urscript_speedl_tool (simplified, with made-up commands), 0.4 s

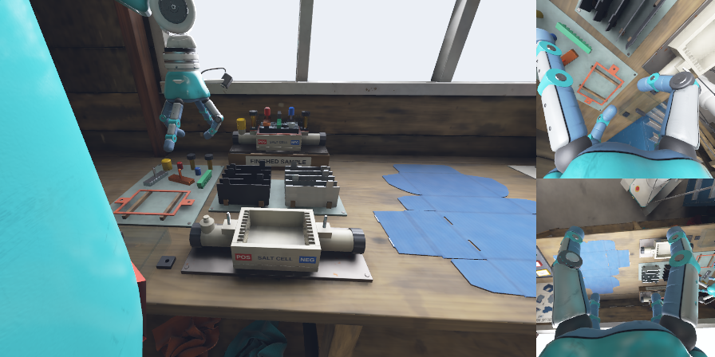R 253 -157 140, 0 100 0, -61 0 79, 126, tips 0 -73 123, 72 0 123, 0 72 123, -72 0 123. L -156 139 448, 0 100 -1, 99 0 -14, 42, tips 0 29 113, 96 0 109, 0 -27 111, -96 0 109. Base. Head 53 28. Camera 324, 0 47 88, 100 0 0

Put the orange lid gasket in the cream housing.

right: speedl(in_tool([0.000, 0.000, 0.000, 0.00, 0.00, 0.00]), a=5)
right: rq_move(0)
right: set_thumb([0.000, 0.000, 0.000])
right: set_index([0.000, 0.000, 0.000])
right: set_middle([0.000, 0.000, 0.000])
right: set_ring([0.000, 0.000, 0.000])
left: speedl(in_tool([0.008, -0.074, 0.175, 0.00, 0.00, -0.46]), a=5)
left: rq_move(169)
left: set_thumb([0.000, 0.004, -0.008])
left: set_index([0.000, 0.000, 0.000])
left: set_middle([0.000, -0.016, 0.008])
left: set_ring([0.000, 0.000, 0.000])
set_base([0.000, 0.000, 0.000])
set_head([0.00, 0.00])
